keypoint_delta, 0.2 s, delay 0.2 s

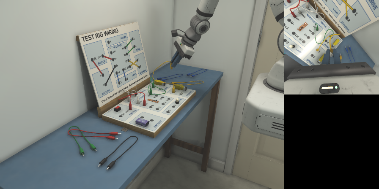R 152 362 1125, -45 87 21, -26 -35 90, 11. Base. Camera 1346, 0 43 90, 100 0 0

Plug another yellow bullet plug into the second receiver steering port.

R505504480478488497488499480 B500500500
